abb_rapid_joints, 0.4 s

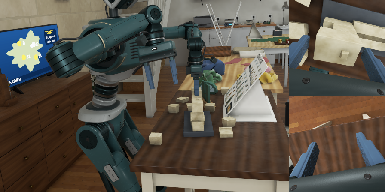R joints 103 89 -77 138 -86 108 -42, 303 -364 289, 19 -19 -96, -98 -1 -19, 66. L joints 88 44 -98 126 84 -84 89, 345 139 135, -1 0 -100, 12 -99 0, 90. Torso joints 413. Base. Camera 522 -1350 522, -27 93 -26, 96 26 -7
T_ROB_R: MoveAbsJ [102.6,88.8,-77.2,137.9,-86.3,108.0,-42.3], vmax, fine, tool0;
T_ROB_R: g_MoveTo 65.6;
T_ROB_L: MoveAbsJ [88.5,44.0,-97.6,126.0,84.2,-83.9,89.5], vmax, fine, tool0;
T_ROB_L: g_MoveTo 90.3;
Set_torso [412.8];
Set_base [0.0,0.0,0.0];

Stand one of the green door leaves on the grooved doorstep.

T_ROB_R: MoveAbsJ [102.9,88.6,-76.9,137.8,-86.0,108.3,-42.3], vmax, fine, tool0;
T_ROB_L: MoveAbsJ [94.8,46.7,-94.8,127.1,92.2,-87.3,91.4], vmax, fine, tool0;
T_ROB_L: g_MoveTo 50.3;
Set_torso [410.8];
